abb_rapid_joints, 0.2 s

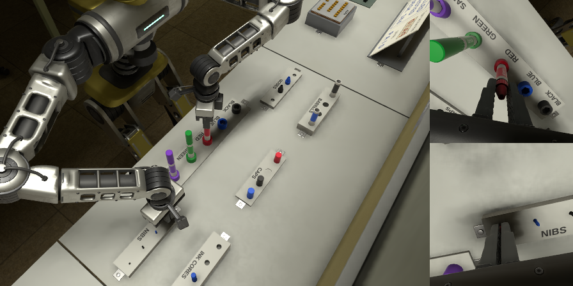R joints 86 67 -111 114 -102 68 -130, 370 -297 35, 0 0 -100, -1 -100 0, 3. L joints 92 11 -101 115 -92 80 136, 295 -22 117, 0 0 -100, -52 85 0, 18. Torso joints 366. Base. Camera 667 -479 906, -33 43 -84, 80 60 0
T_ROB_R: MoveAbsJ [86.2,66.9,-111.1,114.2,-102.0,68.4,-129.8], vmax, fine, tool0;
T_ROB_R: g_MoveTo 2.7;
T_ROB_L: MoveAbsJ [92.3,10.6,-100.7,115.0,-92.3,79.5,135.7], vmax, fine, tool0;
T_ROB_L: g_MoveTo 17.6;
Set_torso [365.6];
Set_base [0.0,0.0,0.0];

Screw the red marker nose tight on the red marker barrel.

T_ROB_R: g_MoveTo 0.0;
T_ROB_L: MoveAbsJ [92.5,10.6,-100.8,114.9,-92.1,79.4,108.6], vmax, fine, tool0;
T_ROB_L: g_MoveTo 13.9;
